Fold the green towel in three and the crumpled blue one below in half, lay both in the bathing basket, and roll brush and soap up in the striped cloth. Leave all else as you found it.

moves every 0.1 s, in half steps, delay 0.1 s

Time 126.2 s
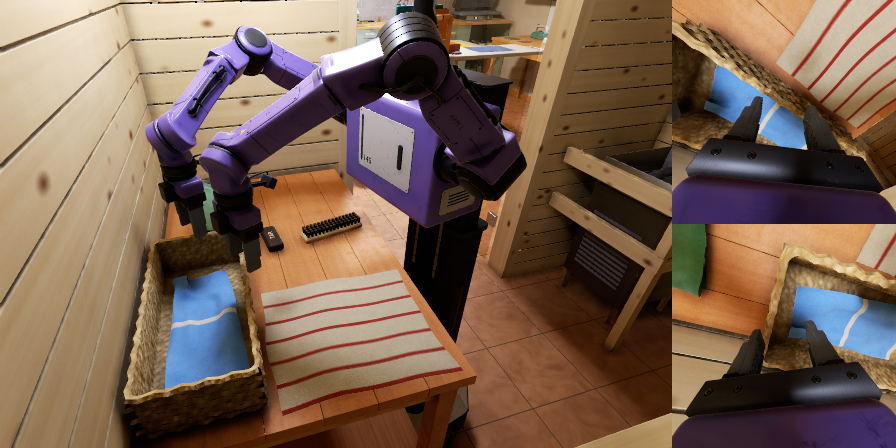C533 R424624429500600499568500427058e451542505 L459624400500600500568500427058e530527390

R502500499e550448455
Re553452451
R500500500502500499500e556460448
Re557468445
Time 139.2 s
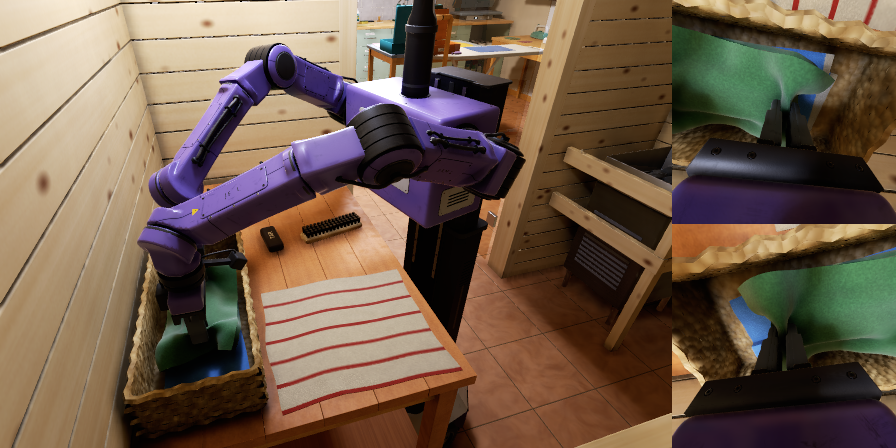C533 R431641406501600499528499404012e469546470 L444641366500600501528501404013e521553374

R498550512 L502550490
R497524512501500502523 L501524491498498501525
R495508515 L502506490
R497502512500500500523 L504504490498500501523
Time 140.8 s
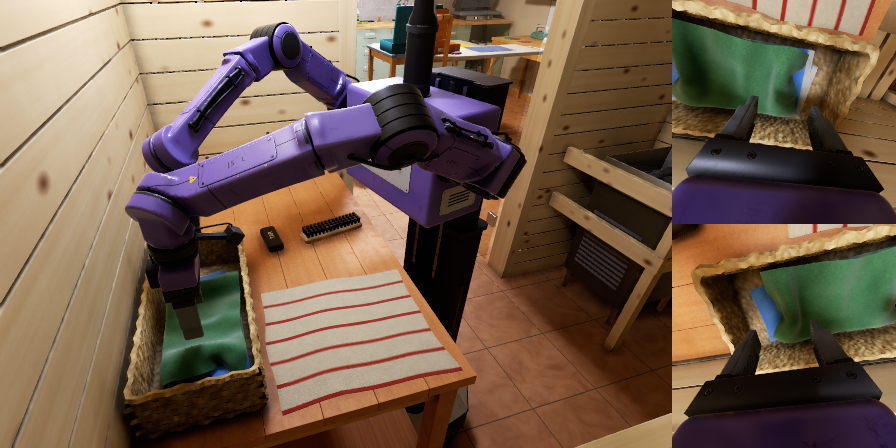C533 R430624410500600500529500404070e471536476 L445624362500600500529500404070e525546373

hold
hold
hold
hold
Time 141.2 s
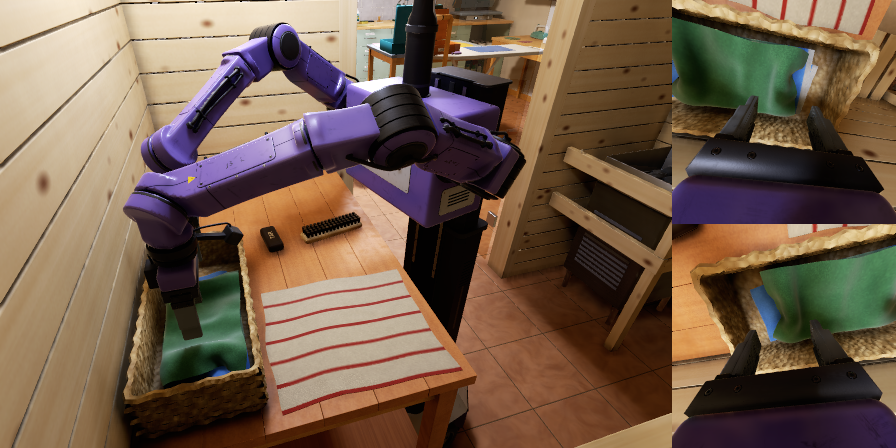C533 R430624410500600500529500404070e471536476 L445624362500600500529500404070e525546373

R500500500 L499500498
hold
hold
hold
R492542497501500502460 L506542499500500500460
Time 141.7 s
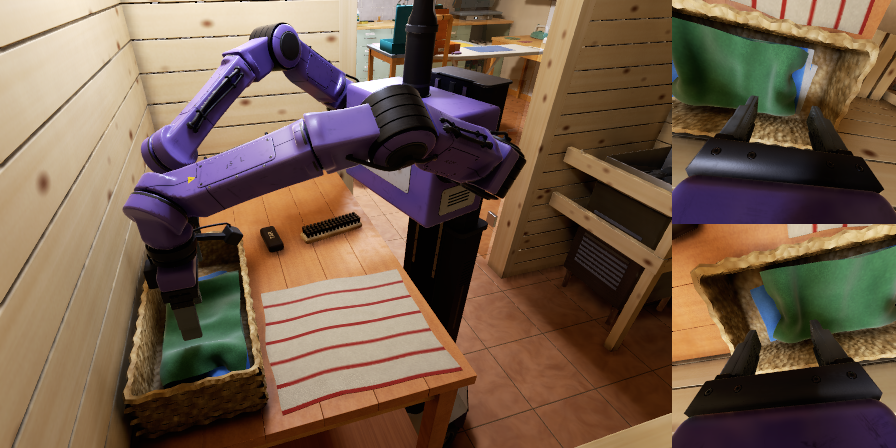C533 R430624410500600500529500404070e471536476 L445624361500600500529500404070e525546373

R486582493501500502460 L510582498500500500460
R486604487500500500460e474562474 L509604501502500499460
R489592483500500500479 L502592504500500500475
R497572484 L501572513
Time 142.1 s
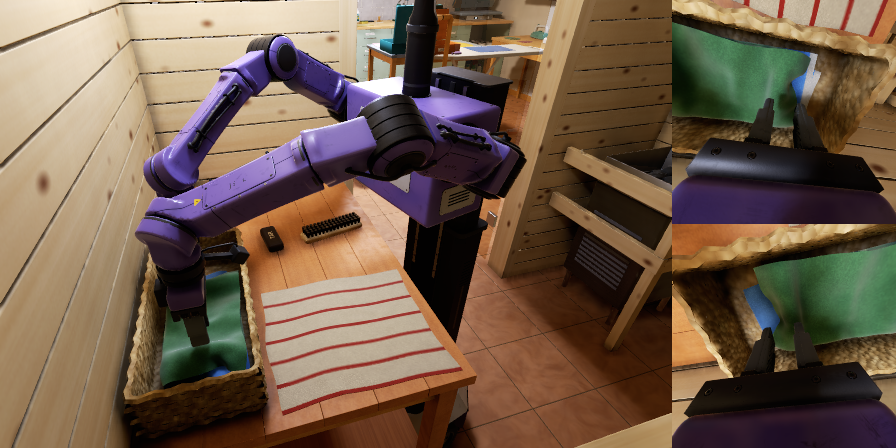C533 R429633410500600500529500404029e469543472 L446633361500600500529500404030e523550372

R505556485 L499552518
R506546484 L497544519
R505542485 L495542515
R498530501 L499530498
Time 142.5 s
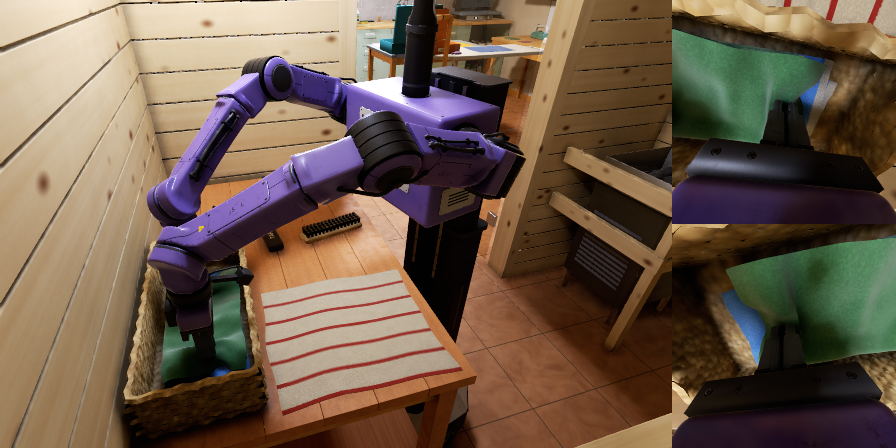C533 R428648406500600500529500404007e467552468 L446648364500600500529499404008e520555373

R493520520 L507520480
R487516531 L509516464
R484510535502500499503 L506510463500500500505
R487480525 L502476473
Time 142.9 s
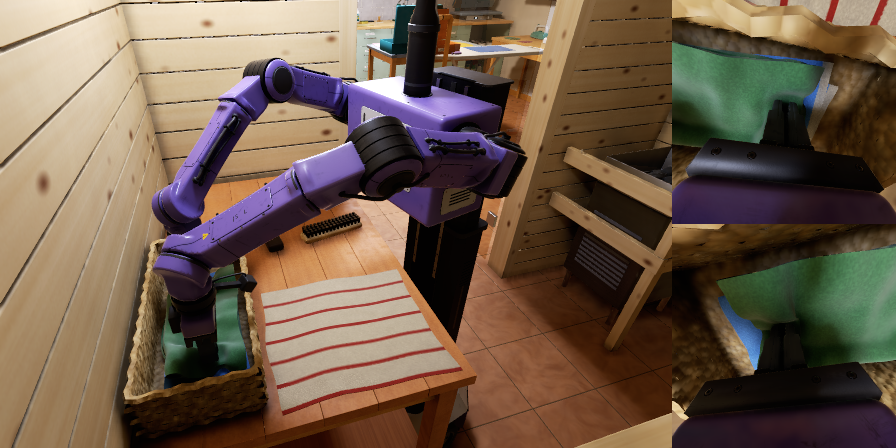C533 R429650408500600499529499404007e466552469 L447650362500600500529500404009e520557372

R492446517502500499525 L503442486500498500522
R498416501 L499412498e521458498
R504400494501500502530 L499400507500500500530
R506396489 L498396512
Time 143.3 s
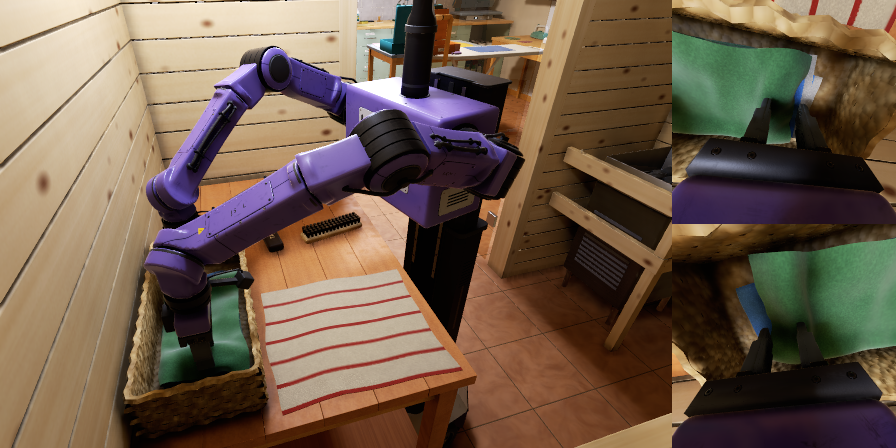C533 R426642411500600500529500404036e467546472 L447642359500600500529500404036e523552371

R504404490 L497404512
R501436491 L498438510
hold
L500496500
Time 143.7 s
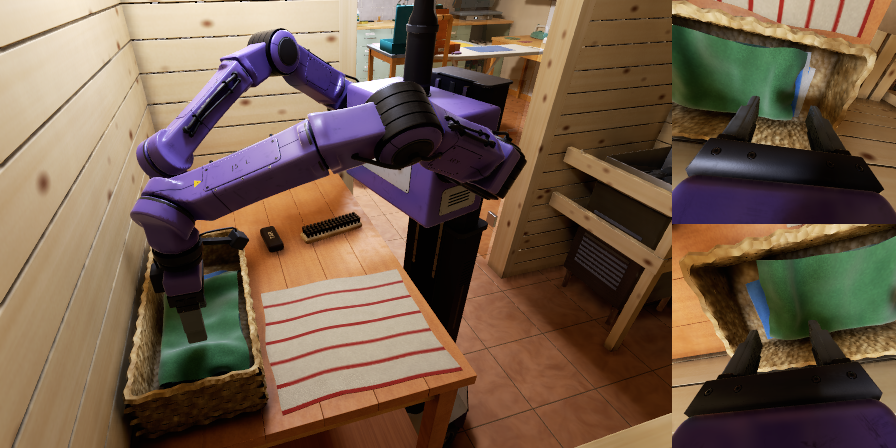C533 R427624409499600500529500404066e470539475 L447624361499600500529500404066e526544373

L499500498
hold
hold
R504538509500500500468 L497538497500500500468
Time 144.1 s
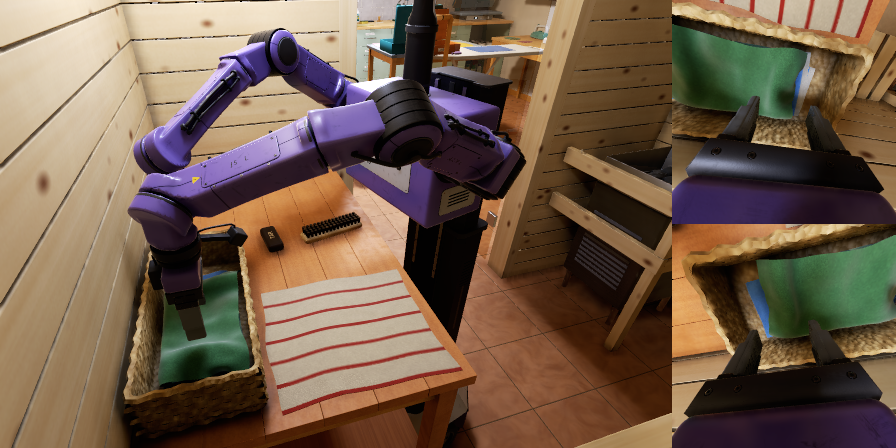C533 R427624409500600500529500404066e470539474 L447624361500600500529500404066e526544373

R507578517500500500460 L494578492500500500460
R508602518499500498460 L492602491499500498464
R506596515500500500460e482530493 L490598491500500500483
R508578508 L494580501
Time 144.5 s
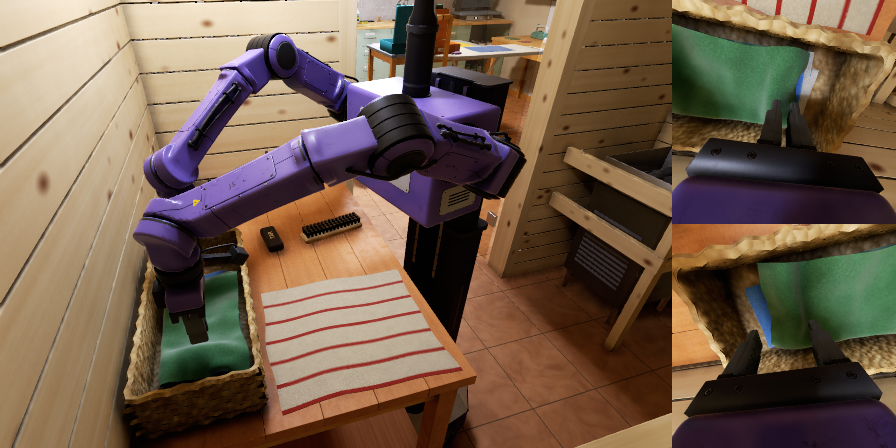C533 R428635411500600500529500404066e469542473 L446635360500600500529500404010e523550372

R506560499500500500469 L498562505e487536495
R505550491 L498550510e490530498
R503546492 L499546507
R498532505 L500532496
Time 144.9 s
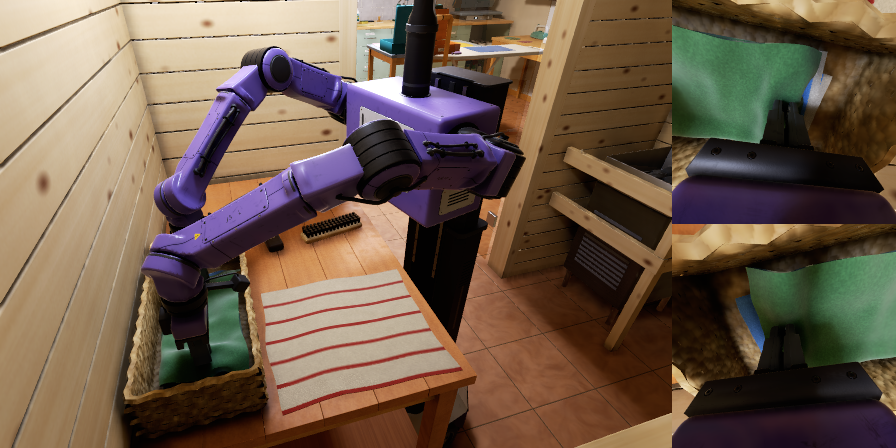C533 R429647412500600500529500404008e466548471 L445647360500600500529500404008e520558372

R492516521 L505516481
R488512533 L509512470
R487506531502500499505 L509506466499500498505
R492472521502500499503 L506476473
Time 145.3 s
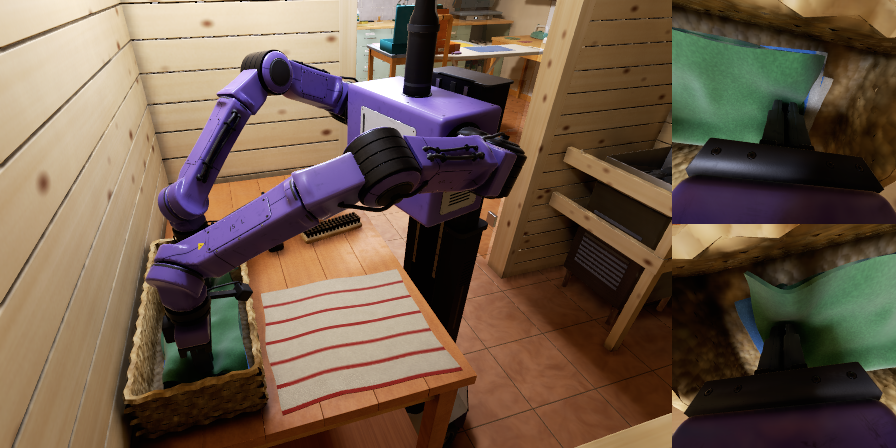C533 R429651413500600499529499404008e465549472 L445651359499600500529500404009e520560371

R496438510503500501522 L502438488499500498521
R500410496 L499410507
R506398484500500500540 L497396519500500500530
R510394476500500500531 L496394526
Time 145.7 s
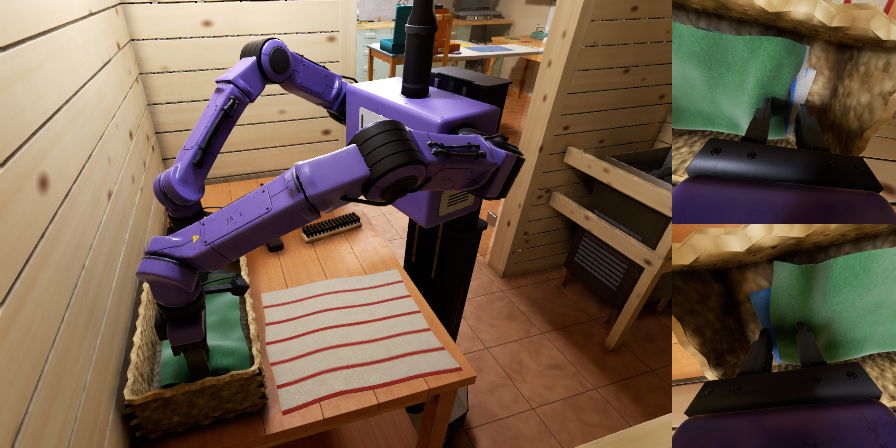C533 R428642416500600500529500404035e467542475 L446642355500600500529500404035e522555370

R509400475 L491402525e513458514
R506434482 L493436520e508474509
L497472508e504490505
Le500500500
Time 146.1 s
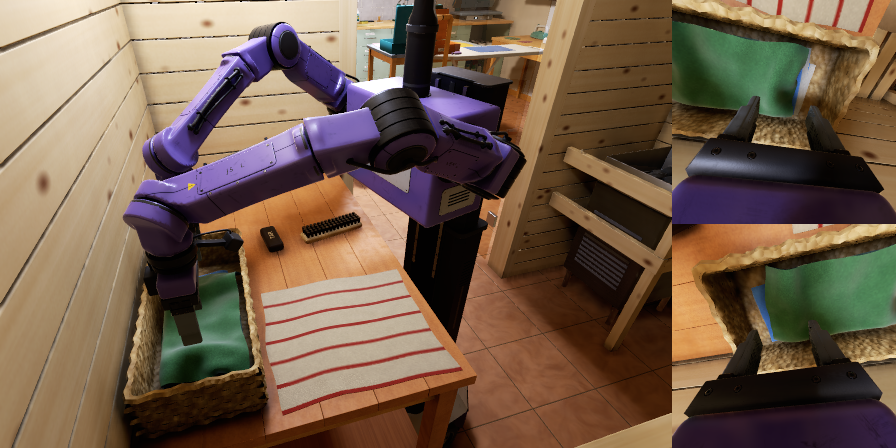C533 R429624412500600500529500404066e471536477 L445624360500600500529500404066e525547373

R499502498
L500500500
hold
hold
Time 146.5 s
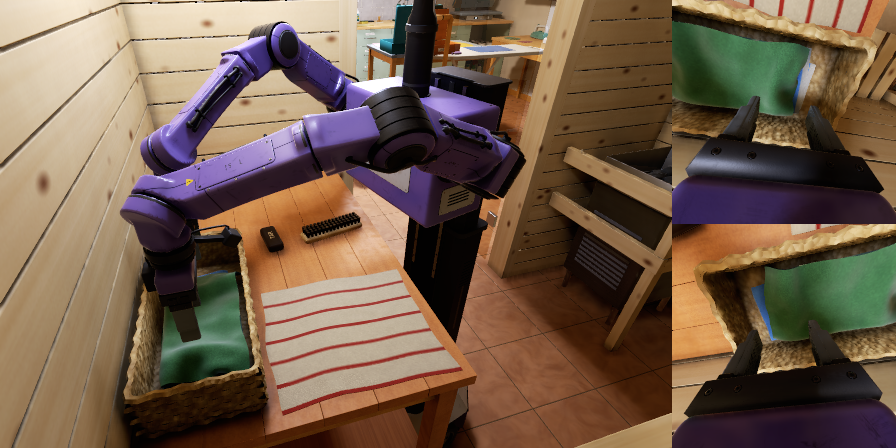C533 R429624411500600500529500404066e471536476 L445624360500600500529500404066e525547373

B499500501
B492500502
B480500505
B466500509
